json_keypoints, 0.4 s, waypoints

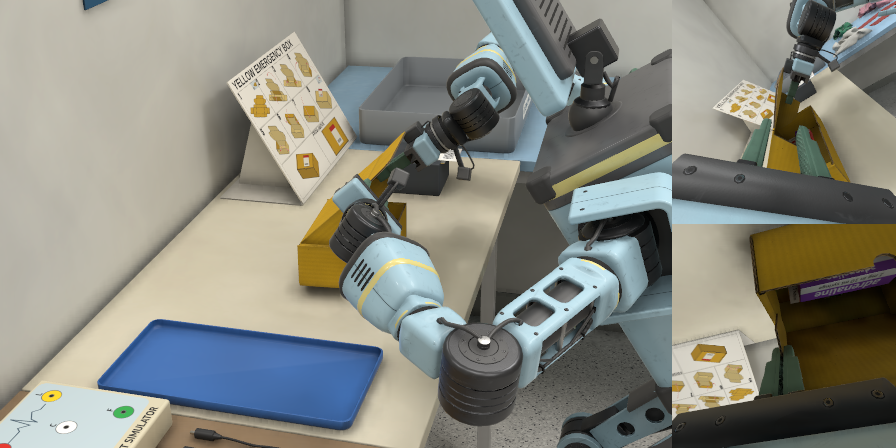R 520 -118 989, 80 11 -58, -10 99 5, 2. L 474 126 1052, 17 -98 -12, -64 -1 -77, 33. Base. Camera 85 1540 1690, 28 -86 -42, -96 -29 -4
{"right": {"points": [423.1, -131.2, 1058.9, 520.6, -128.9, 988.2, 518.4, -107.1, 989.3]}, "left": {"points": [453.3, 243.0, 1066.4, 456.8, 125.3, 1031.4, 490.6, 126.0, 1072.1]}, "base": [0.0, 0.0, 0.000]}

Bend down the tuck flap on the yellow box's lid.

{"right": {"points": [425.3, -131.9, 1058.0, 522.3, -129.7, 986.7, 520.4, -109.7, 987.6]}, "left": {"points": [458.9, 242.1, 1054.3, 454.3, 120.4, 1035.5, 493.1, 125.6, 1075.3]}, "base": [0.0, -0.1, 0.000]}
